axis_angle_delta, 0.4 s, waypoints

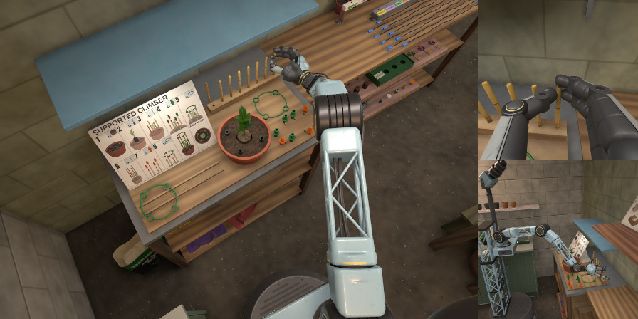R 1046 -371 1011, 97 15 -20, 15 -99 -1, 4, tips 0 -13 174, 30 2 174, 0 14 179, -30 114 166. Base. Camera 209 182 2051, 40 -16 -90, -44 -90 -3

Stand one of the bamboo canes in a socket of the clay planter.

position: -0.2 0.1 3.8; rotation: -0.03 -0.08 1.00 1.2; gripper: 0.0; thumb: 0.0 1.1 -0.5; index: 0.0 -0.2 -0.1; middle: 0.0 -1.5 -0.6; ring: 0.0 -0.9 0.6
base: 0.0 0.0 0.0
